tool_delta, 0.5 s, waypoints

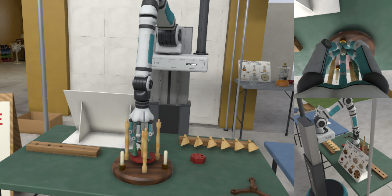R -11 439 1106, 1 100 -1, 37 -1 -93, 20, tips 0 -18 145, 16 -5 145, 11 15 146, -11 15 146, -16 -5 146. Base. Camera 529, 1 22 98, 100 -3 0

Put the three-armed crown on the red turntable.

R500500488501500501504t500498501i503499501m501502500r499502500l496498501 B500500500
